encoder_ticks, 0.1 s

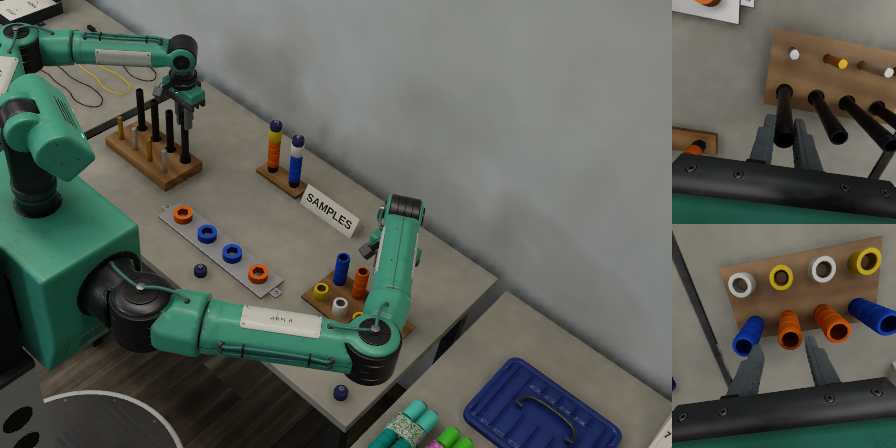R joints 90 58 -91 89 -90 88 -149, 629 -407 132, 0 0 -100, 0 100 0, 46. L joints 93 47 -92 92 92 -90 45, 636 281 163, 0 -1 -100, 1 100 -1, 19. Torso joints 596. Base. Camera -439 -969 1477, 59 40 -71, 65 -75 12
3067,2710,1009,3062,1021,3054,352,46,3107,2585,1002,3098,3098,1026,2555,19,596,0,0,2048

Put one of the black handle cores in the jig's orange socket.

3067,2711,1009,3064,1021,3053,353,46,3134,2576,1014,3103,3118,996,2570,13,597,0,0,2048
